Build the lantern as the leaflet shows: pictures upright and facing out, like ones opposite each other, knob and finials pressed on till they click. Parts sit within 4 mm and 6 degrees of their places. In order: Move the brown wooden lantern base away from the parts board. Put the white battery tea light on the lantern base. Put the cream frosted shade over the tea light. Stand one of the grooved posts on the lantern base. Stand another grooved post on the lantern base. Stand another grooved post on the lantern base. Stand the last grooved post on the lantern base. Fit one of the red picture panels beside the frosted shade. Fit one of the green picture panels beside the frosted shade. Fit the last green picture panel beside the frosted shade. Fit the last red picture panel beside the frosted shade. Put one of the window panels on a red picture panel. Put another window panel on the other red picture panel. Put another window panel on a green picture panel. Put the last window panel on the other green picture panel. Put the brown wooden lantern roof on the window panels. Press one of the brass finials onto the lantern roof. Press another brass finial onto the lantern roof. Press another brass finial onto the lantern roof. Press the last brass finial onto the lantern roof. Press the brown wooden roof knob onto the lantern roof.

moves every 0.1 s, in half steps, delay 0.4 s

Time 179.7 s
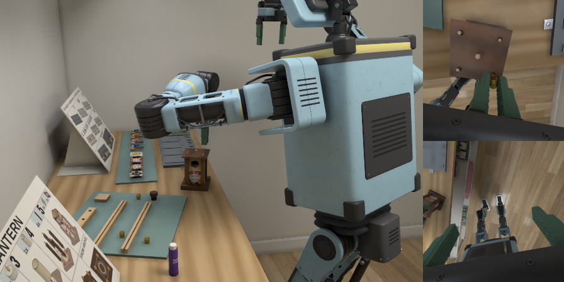C518 R558525623500600500580500560110e625506632 L496609566500600500516500599012e462566498

L500508500
L500504500
L500502500
hold
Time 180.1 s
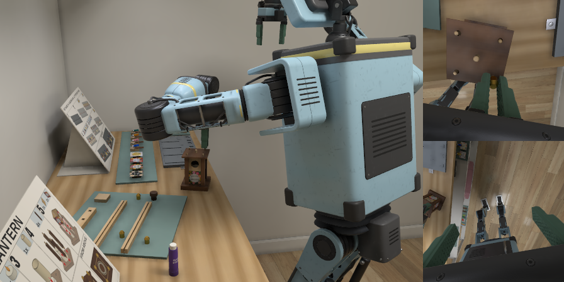C518 R558525623500600500580500560110e625506632 L496612566500600500516500599012e463568497

hold
L500504500
L500508500
L500510500
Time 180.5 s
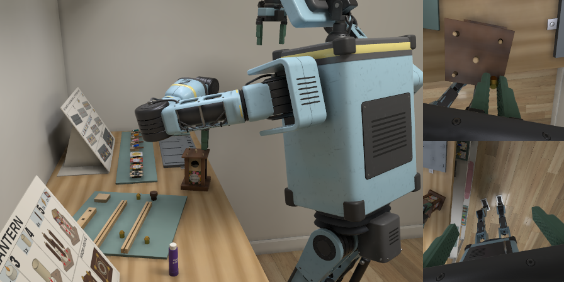C518 R558525623500600500580500560110e625506632 L496613566500600500516500599012e463568497

L500512500
L500516500
L500520500
hold
hold
